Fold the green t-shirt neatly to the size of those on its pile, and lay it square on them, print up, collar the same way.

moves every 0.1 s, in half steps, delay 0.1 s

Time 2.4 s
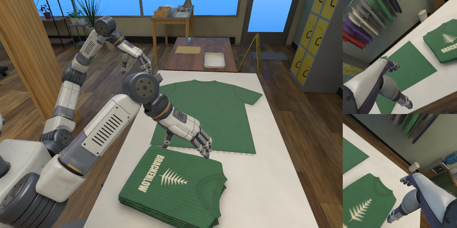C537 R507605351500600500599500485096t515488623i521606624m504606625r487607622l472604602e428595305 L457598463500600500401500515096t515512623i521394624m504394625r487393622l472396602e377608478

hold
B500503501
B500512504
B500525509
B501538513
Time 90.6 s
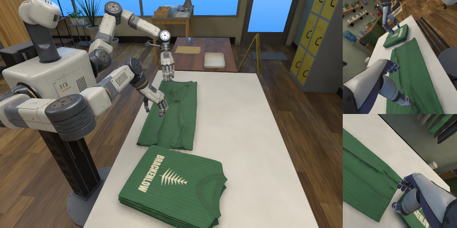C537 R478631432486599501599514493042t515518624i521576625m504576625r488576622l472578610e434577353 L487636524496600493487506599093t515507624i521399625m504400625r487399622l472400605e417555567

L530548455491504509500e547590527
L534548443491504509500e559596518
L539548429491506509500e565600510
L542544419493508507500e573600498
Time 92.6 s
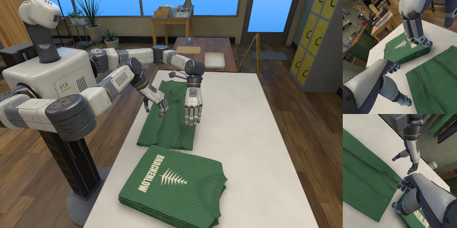C537 R478631432486599501599514493042t515518624i521576625m504576625r488576622l472578610e434577353 L517643434498600499511501599093t515507624i521399625m504400625r487399622l472400605e483604530

L499494484
hold
L500500500
hold
hold
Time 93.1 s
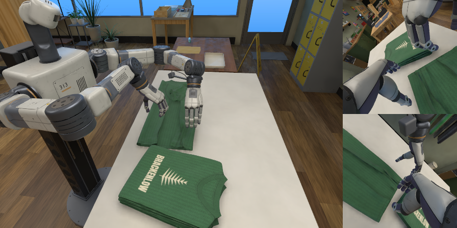C537 R478631432486599501599514493042t515518624i521576625m504576625r488576622l472578610e434577353 L517642431500600500512500599093t515507624i521399625m504400625r487399622l472400605e485603526

hold
R500500497 L500500497 B500500501
L499500494 B500499503
R499500494500502500500 L500500490500502500500 B500499505
R497500490500504500500 L499500484500504500500 B500499507
R498500486 L499500482500504500500 B500499510
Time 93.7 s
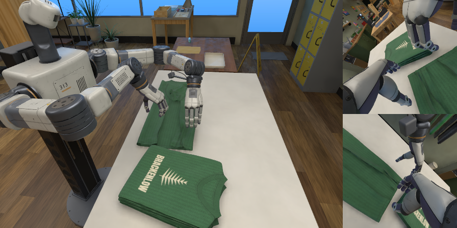C537 R478631432486599501599514494042t515518624i521576625m504576625r488576622l472578610e434577353 L517642431500600500512500599093t515507624i521399625m504400625r487399622l472400605e484603526

R499500484500504500500 L496500478500504500500 B501498512
R499500482500506500500 L496500475500506500500 B501497514
R498500479500508500500 L498500469500508500500 B501497515
R495500476500508500500 L496500468500508500500 B501497517
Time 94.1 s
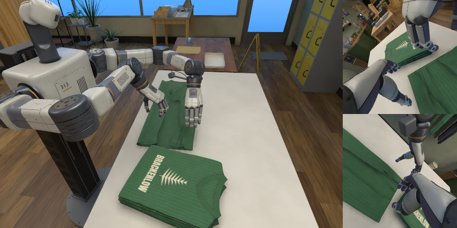C537 R478631432486599501599514494042t515518624i521576625m504576625r488576622l472578610e436577352 L517642431500600500512500599093t515507624i521399625m504400625r487399622l472400605e483603525

R496500475500508500500 L496500465500508500500 B500497519
R496500475498508499500 L495500462500508500500 B500497520
R496500472498510499500 L495498459500510500500 B501496521
R497500470500510500500 L496500458500510500500 B501496522
